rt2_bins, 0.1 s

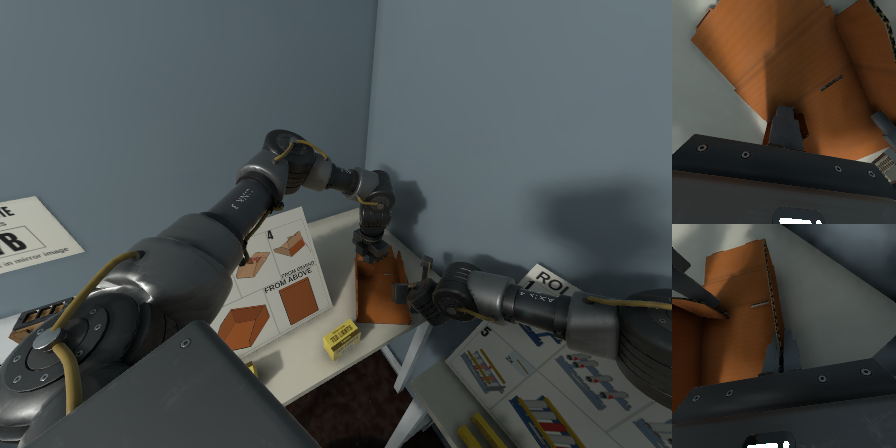R 587 156 27, 56 40 -73, 58 -82 -1, 2. L 597 292 31, 0 0 -100, -27 -96 0, 0. Base. Head 38 38. Camera 119 53 605, 63 48 -61, 61 -79 0

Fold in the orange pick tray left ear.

0 128 128 128 128 128 128 254 118 127 128 128 127 128 255 128 128 128 128 128
